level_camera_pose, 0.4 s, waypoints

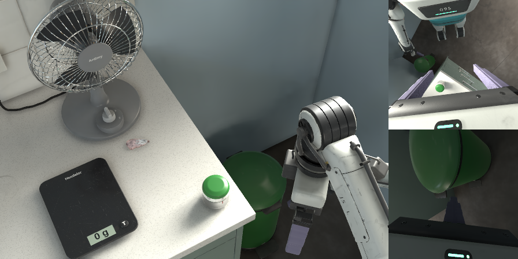R 300 1612 869, -61 76 -21, 78 62 -1, 0. L 165 819 424, 0 100 0, -28 0 -96, 128. Camera 1974, -2 80 60, 100 3 0
R575903467439576479578562499000 L541705356500600500472500404128

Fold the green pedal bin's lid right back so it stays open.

R573906467439577481578562496000
